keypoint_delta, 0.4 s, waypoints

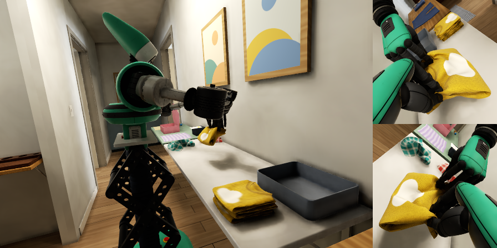R 159 202 985, -2 100 9, -23 -9 97, 0, tips 14 37 125, 21 52 126, 3 52 125, -13 48 122, -28 50 110. L 129 201 1084, 3 99 -10, -29 11 95, 0, tips 14 -38 125, 21 -51 126, 4 -50 125, -13 -47 122, -28 -48 110. Base. Camera 408, -1 16 99, 100 9 0

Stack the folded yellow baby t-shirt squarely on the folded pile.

R500499496499501501499500501t506540478i498478489m502489494r500499500l500500500 L500499496499500502499501502t507460478i498523489m501511494r500499500l500500500 B490457500
